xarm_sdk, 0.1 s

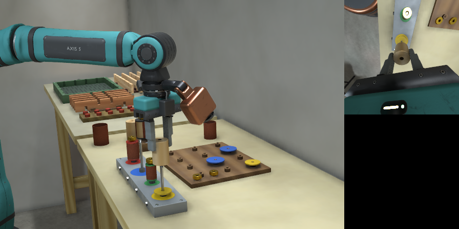R 515 -292 163, 0 0 -100, 87 50 0, 40. Camera 338 -1430 517, 18 95 -24, 98 -19 -5
arm.set_servo_cartesian([515.5, -292.4, 163.5, -179.9, -0.2, 120.0])
arm.set_gripper_position(305)

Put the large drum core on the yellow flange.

arm.set_servo_cartesian([514.8, -292.0, 138.0, -179.9, -0.2, 120.0])
arm.set_gripper_position(229)
